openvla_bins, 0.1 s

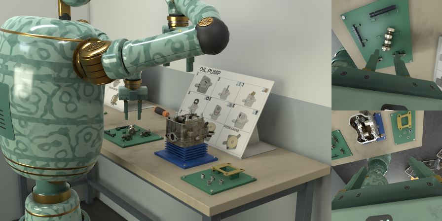R 37 -142 1499, -1 97 26, 58 21 -78, 110. L -132 24 1918, -2 96 27, 99 -2 12, 39. Base. Camera 606, 1 -97 -26

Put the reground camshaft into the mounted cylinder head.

128 128 128 128 128 128 255 128 133 129 128 128 128 91 128 128 128
